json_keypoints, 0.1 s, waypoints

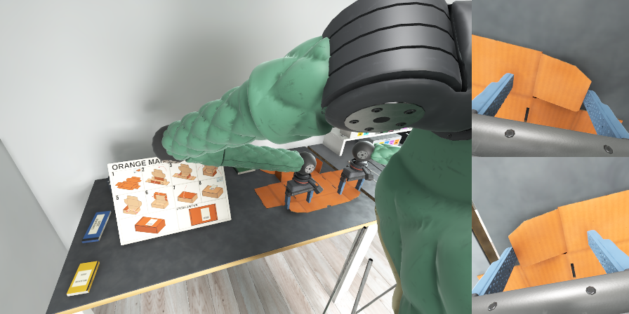R 664 -52 31, -1 3 -100, -44 90 3, 97. L 538 198 30, 2 -3 -100, -45 89 -4, 97. Base. Camera -222 378 700, 85 11 -51, 13 -99 1
{"right": {"points": [665.0, -55.9, 150.4, 689.5, -104.7, 28.5, 638.0, 0.7, 32.5]}, "left": {"points": [536.4, 201.7, 150.1, 512.4, 249.9, 28.1, 564.5, 145.7, 32.3]}, "base": [0.0, 0.0, 0.000]}

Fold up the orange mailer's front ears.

{"right": {"points": [663.6, -53.5, 163.4, 686.7, -99.1, 40.2, 635.3, 5.2, 47.0]}, "left": {"points": [538.2, 197.3, 163.5, 515.0, 244.2, 41.0, 566.6, 140.8, 46.2]}, "base": [0.5, 0.0, -0.001]}
